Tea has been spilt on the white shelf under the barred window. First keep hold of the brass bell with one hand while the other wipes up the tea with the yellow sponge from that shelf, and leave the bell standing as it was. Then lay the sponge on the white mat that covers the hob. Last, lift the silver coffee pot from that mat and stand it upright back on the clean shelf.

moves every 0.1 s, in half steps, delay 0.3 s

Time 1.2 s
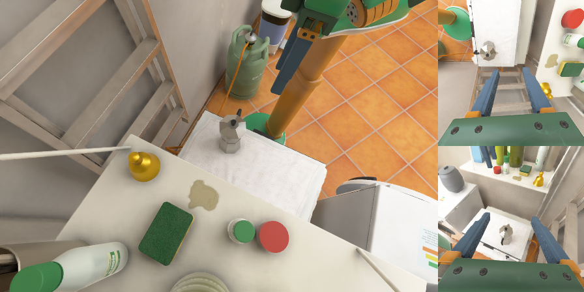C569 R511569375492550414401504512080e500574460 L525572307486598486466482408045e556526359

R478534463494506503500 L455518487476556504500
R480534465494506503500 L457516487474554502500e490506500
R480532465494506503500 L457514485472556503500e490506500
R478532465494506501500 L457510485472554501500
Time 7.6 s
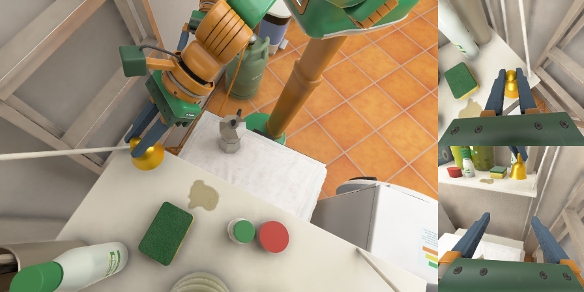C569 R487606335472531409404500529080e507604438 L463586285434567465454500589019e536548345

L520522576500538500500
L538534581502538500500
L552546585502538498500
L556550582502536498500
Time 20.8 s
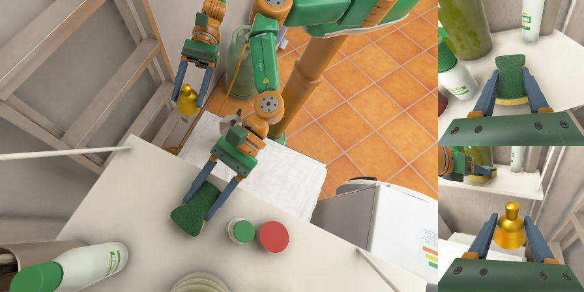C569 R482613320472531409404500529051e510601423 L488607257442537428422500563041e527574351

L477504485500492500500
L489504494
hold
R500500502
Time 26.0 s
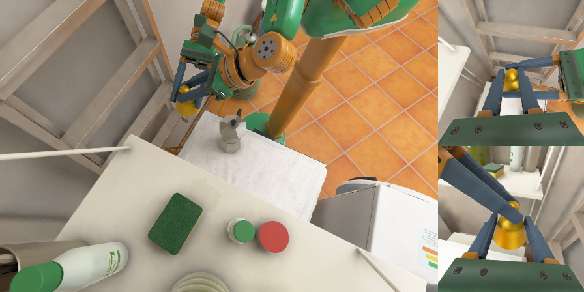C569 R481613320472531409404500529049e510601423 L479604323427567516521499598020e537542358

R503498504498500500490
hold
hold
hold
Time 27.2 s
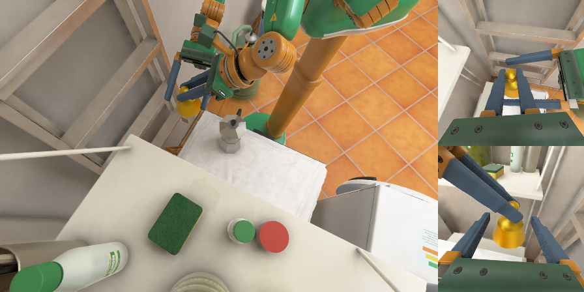C569 R481613320472531409404500529080e510601424 L479604323428567516521499598019e537542358

R519482554
R522482571502500502500 L500496502498498500500
R526490585506500499500 L495492497498496500500
R527508591512500496500 L490486485500492500500
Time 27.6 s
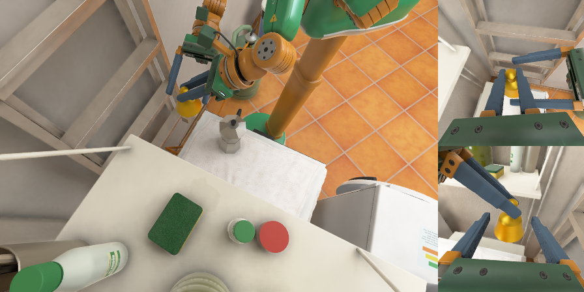C569 R483611324472531409404500530080e509603427 L479604323428567516521499598019e537542358

R523528593519500495500 L481480473500486502500
R524540595523498494500 L471470460498480502500
R523544593525498492500e496482574 L463460447498474502500
R520540584523500492500 L457452438498470502500
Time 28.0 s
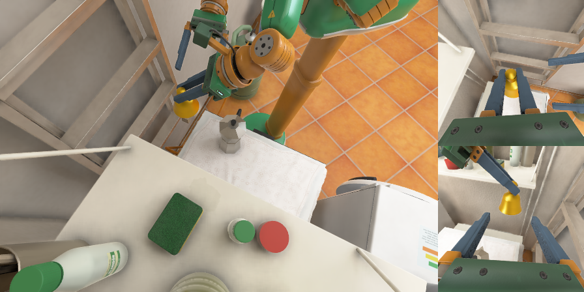C569 R488611343472536411405500530080e508606442 L477602321427567513517499599019e537542358

R517534570519500495500 L452446429498466502500
R515526552515498495500 L454450427498464502500
R509518533512498496500 L464458427497462505500
R507510517 L476470429497462505500
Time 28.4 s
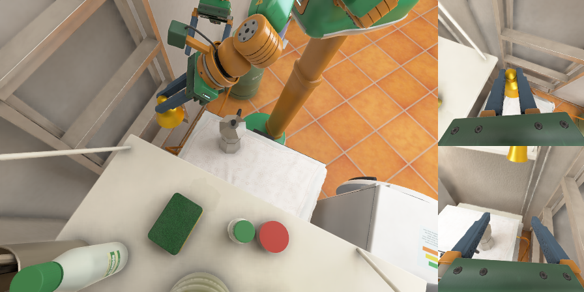C569 R492619362474552418405499530080e508604457 L469594309426568499498499600019e536544355

L489484435498464502500
L500494439498464502500
L509502444498466502500
L508514452498470502500
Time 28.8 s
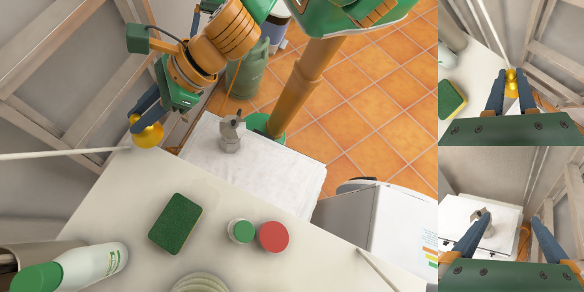C569 R493622368476557422404500529080e509602463 L461587294429567479471500596019e534548349

L500528465498476502500
L495536481498486500500
L492538491498494500500
L494532499
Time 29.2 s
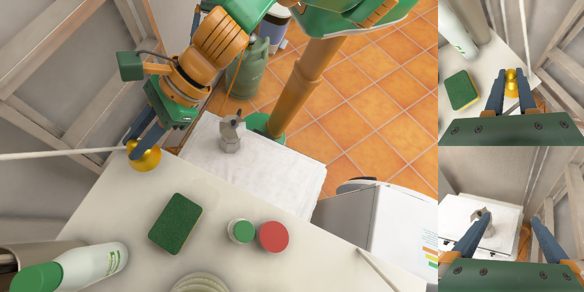C569 R493622368476557422404500529080e509602463 L462589282435566462450500587019e533553345

L498524502500498500500
L501514504
hold
hold
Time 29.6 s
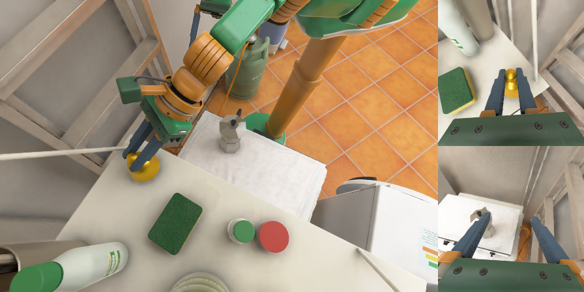C569 R493622368476557422404500529080e509602463 L459597279437566459446501584019e531559343

hold
hold
hold
L505502503500500500526
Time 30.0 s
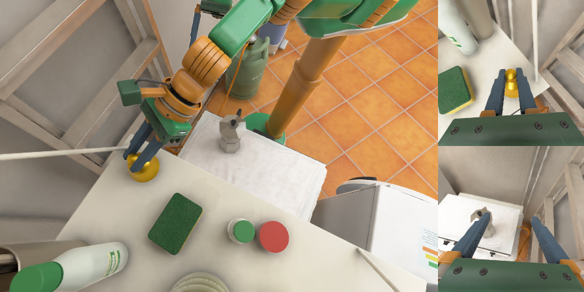C569 R493622368476557422404500529080e509602463 L459598280438566459445501584019e531560343

hold
hold
hold
L505496503
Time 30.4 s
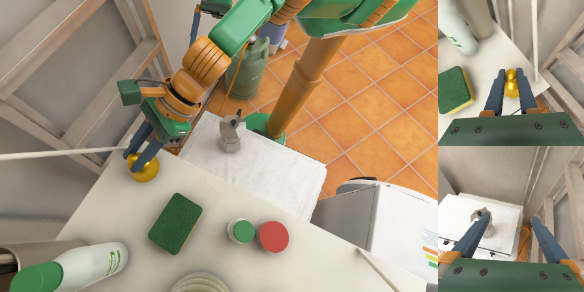C569 R493622368476557422404500529080e509602463 L459598280438566458445501584032e531560343

L511490506
L518480511
L531462517
L542450520500498500500
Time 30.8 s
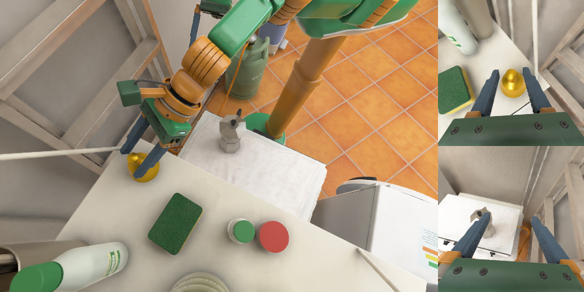C569 R493622368476557422404500529080e509602463 L459598280438566459445501584045e531560343

L550454506500492500500
L553466487500484502500
L555486463498474502500
L556502446496468503535
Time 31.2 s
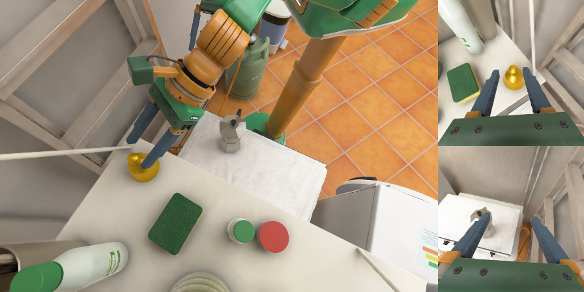C569 R493622368476557422404500529080e509602463 L466589282438566458444501583045e532553349

R500500500 L557516440496464503500
L557524440496464503500e494514489
L549526450496470503500
L541524463496476503500
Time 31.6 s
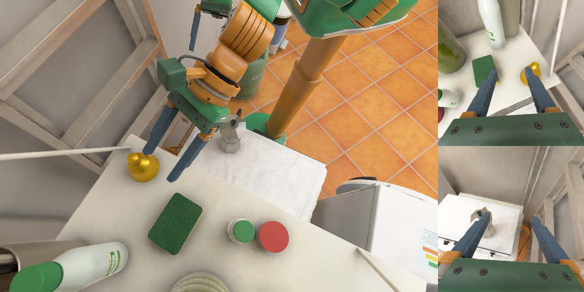C569 R493622368476557422404500529080e509602463 L477587273446564446429500571064e532551352

L528516475498484500500
L518510487500490500500
L510504496
hold
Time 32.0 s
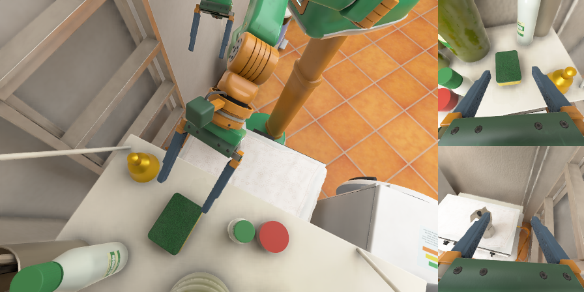C569 R493622368476557422404500529080e509602464 L486592263457562434416500555080e531553350

hold
L499508496
L492516487498500500500
L484530476
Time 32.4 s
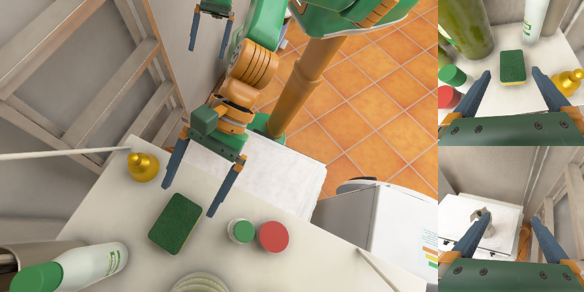C569 R493622368476557422404500529080e509602464 L487593262458562433415499552080e531555349

L479538469
L481540469
L486536474
L491528483
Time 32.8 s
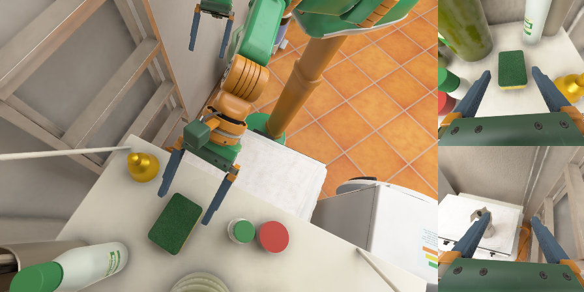C569 R493622368476557422404500529080e509602464 L484598258459562433415500552080e531558345

L494518491
L499508496
L502502502
hold
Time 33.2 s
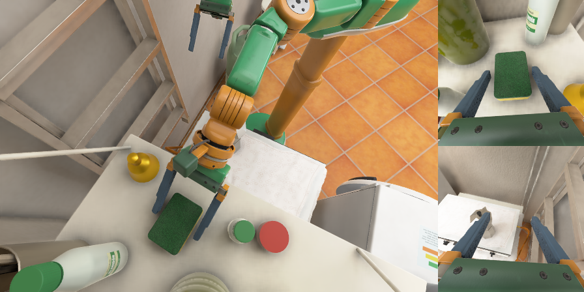C569 R493622368476557422404500529080e509602464 L480606252459562433415500552080e531566337

L503500506498500500460
hold
hold
L505498503
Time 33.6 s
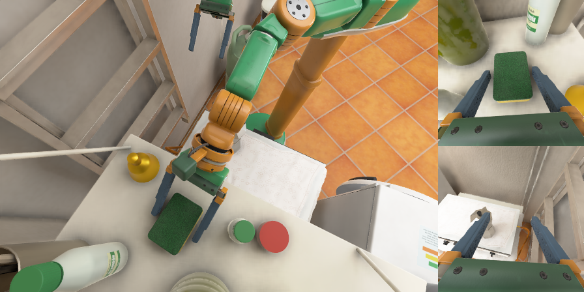C569 R493622368476557422404500529080e509602464 L480607251459561433415500552079e532567335

hold
hold
hold
hold
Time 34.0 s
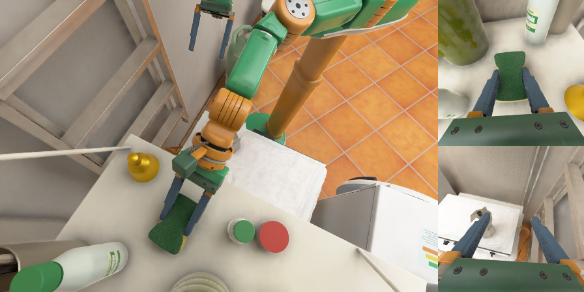C569 R493622368476557422404500529080e509602464 L480606252459561432415500552042e532567336

hold
L504500501e498520498
Le495534497
Le498538500
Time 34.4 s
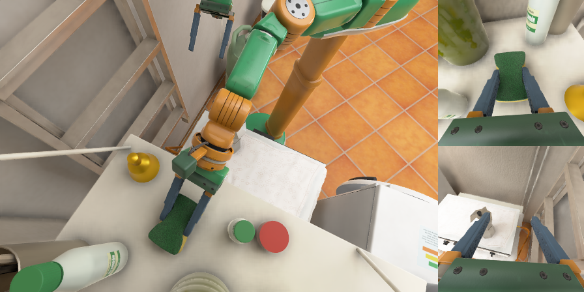C569 R493622368476557422404500529080e509602464 L480606252459561432415500552041e532567336

L504500501e499534494
Re499500496 L504498501e503534491
Le506534489
Le508532487
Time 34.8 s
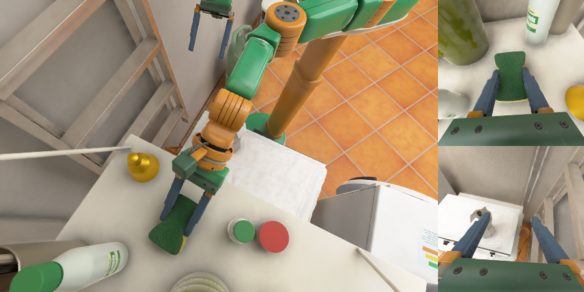C569 R493622368476557422404500529080e509602464 L480606252459561432415501552041e531573336

L502498502500500502500e512528486
Le515528481
Le517526481
L503498504e517522481
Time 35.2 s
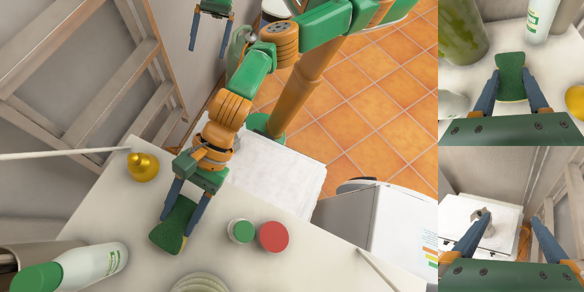C569 R493622368476557422404500529080e509603463 L480606252459561433415500552041e532580334

Le517516481
L500496502498502500500e519512477
L501498504e515510481
hold
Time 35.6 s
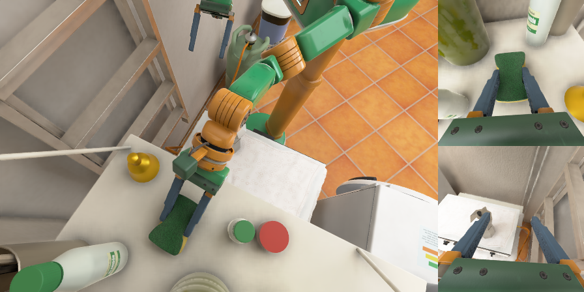C569 R493622368476557422404500529080e509602464 L480606252459562433414500552041e535585331

L503498504
hold
hold
L505488505500500500496
